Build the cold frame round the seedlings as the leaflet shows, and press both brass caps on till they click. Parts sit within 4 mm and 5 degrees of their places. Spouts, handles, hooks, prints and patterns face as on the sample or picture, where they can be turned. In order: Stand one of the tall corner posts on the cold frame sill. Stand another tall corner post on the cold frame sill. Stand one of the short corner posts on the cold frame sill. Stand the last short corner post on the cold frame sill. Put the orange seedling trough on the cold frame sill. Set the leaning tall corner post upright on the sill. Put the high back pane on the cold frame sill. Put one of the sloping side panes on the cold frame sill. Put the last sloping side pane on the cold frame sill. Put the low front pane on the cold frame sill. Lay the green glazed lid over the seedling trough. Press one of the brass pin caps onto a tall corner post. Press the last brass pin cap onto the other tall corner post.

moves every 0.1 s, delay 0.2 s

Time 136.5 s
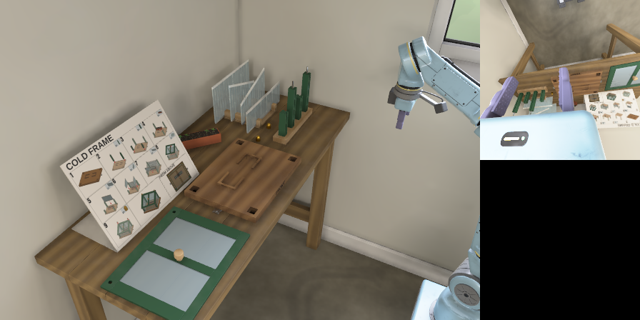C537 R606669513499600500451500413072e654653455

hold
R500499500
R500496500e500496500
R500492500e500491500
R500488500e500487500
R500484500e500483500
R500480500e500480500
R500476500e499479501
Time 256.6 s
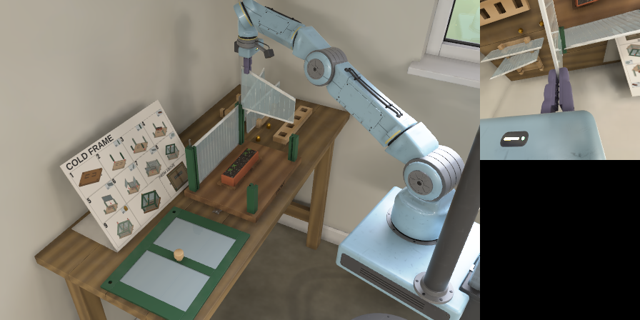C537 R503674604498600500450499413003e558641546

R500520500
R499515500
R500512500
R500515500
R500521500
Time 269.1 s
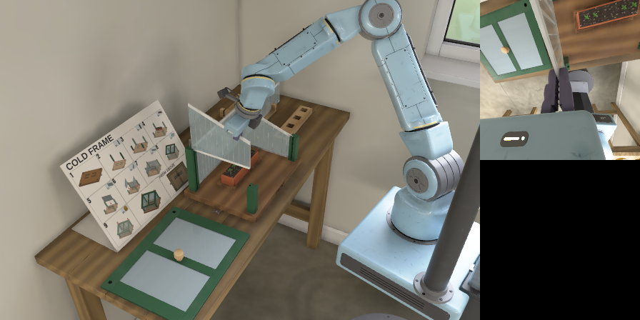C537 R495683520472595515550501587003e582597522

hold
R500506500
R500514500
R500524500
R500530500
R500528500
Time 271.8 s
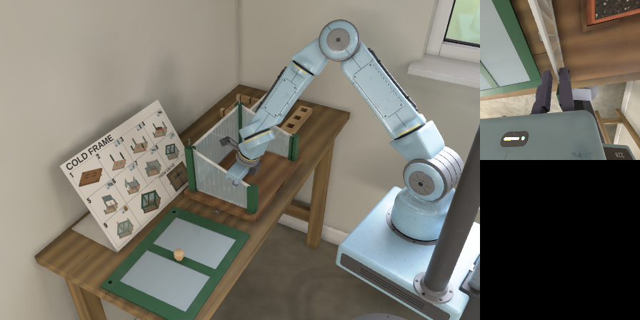C537 R495723520472595515550501587019e562614527

hold
R500498500
R501495501
R501490503
R502483503
R506478510499503501526
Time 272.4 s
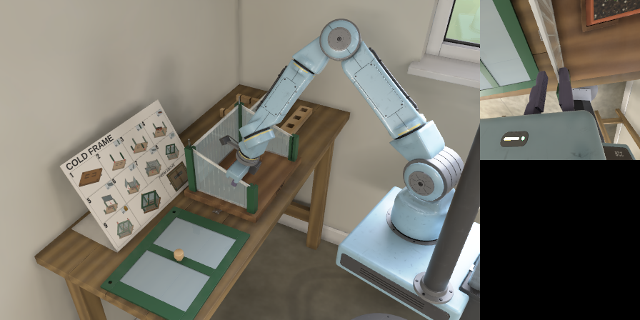C537 R495721521472595515550501587020e564613527

R513476524498510503500
R519479539497516504500
R523485548496520504500
R523489553496522505500
R521491556496522505500e529499519
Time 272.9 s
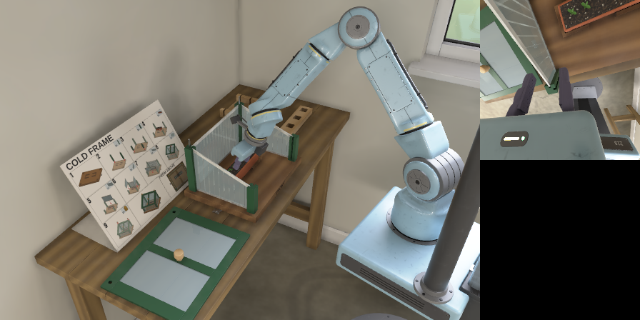C537 R502711533471594517563506577046e574606529

R519494557496522505500
R517496558496521505500
R515497559497521505500
R513499559498520505500
R510501560498520505500
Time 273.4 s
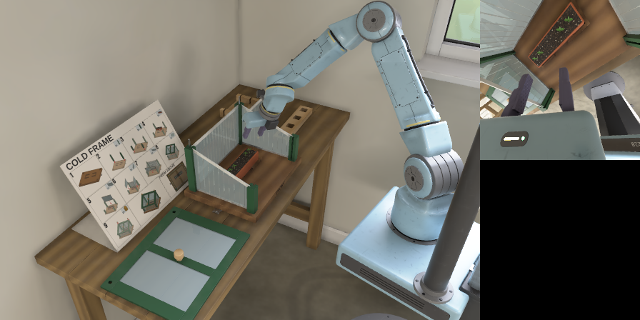C537 R513707567470593522589519541046e591607540

R508502561498520506500
R506503560498519506500
R505504561499518505500
R503506560499517505500
R500508561499517505500
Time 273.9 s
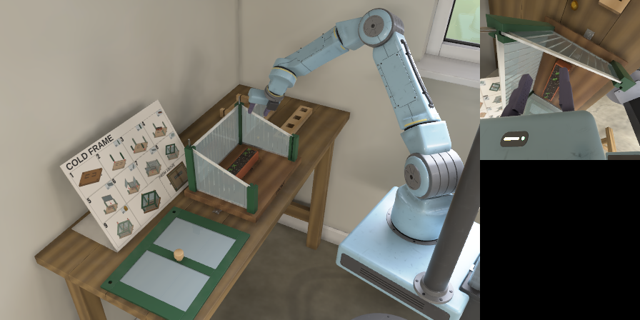C537 R518708596470591529595529509046e594615549

R499509561499517505500
R497509559500517505500
R497509554500515504500
R496509547500512504500
R496508543501511503500
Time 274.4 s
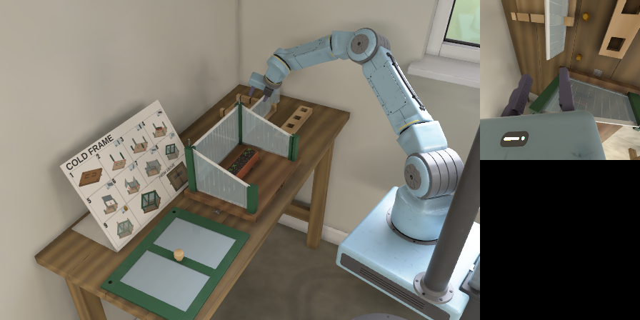C537 R518713632473589536589537475046e590638562

R495511538501510503500
R495517531500508502500
R496520524500506502500
R497519514
R498515505
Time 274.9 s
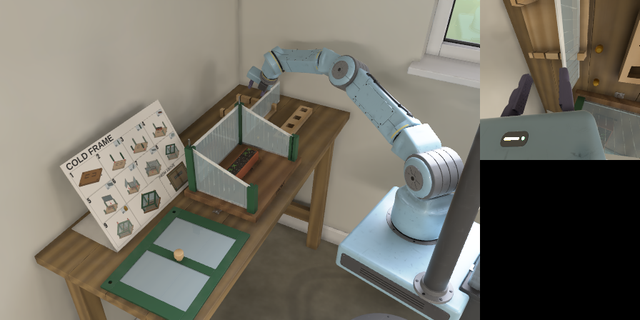C537 R517720651475588540582541460046e579662566

R499508500501500500500
hold
hold
hold
hold
